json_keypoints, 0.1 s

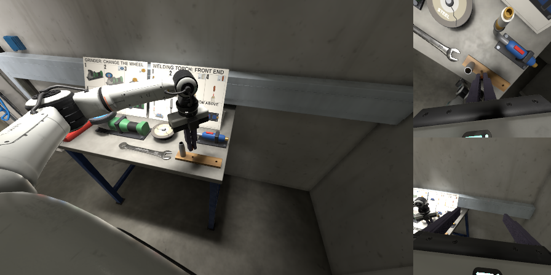R 405 -245 468, 88 37 -29, 37 -93 -9, 128. L 484 257 81, 1 0 -100, 82 -58 1, 8. Base. Head 25 43. Camera 145 35 510, 66 31 -69, 42 -91 0
{"right": {"points": [298.9, -289.7, 502.6, 377.5, -176.2, 474.2, 431.7, -313.3, 461.4]}, "left": {"points": [483.2, 257.2, 200.6, 495.6, 248.6, 80.8, 472.5, 265.0, 80.5]}, "base": [0.0, 0.0, 0.000], "head": [0.434, 0.758]}

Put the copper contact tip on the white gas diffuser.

{"right": {"points": [298.9, -289.8, 502.4, 377.4, -176.2, 473.9, 431.6, -313.4, 461.2]}, "left": {"points": [484.6, 256.6, 258.6, 493.3, 251.5, 138.7, 476.7, 262.8, 138.6]}, "base": [-0.1, 0.0, 0.000], "head": [0.433, 0.757]}
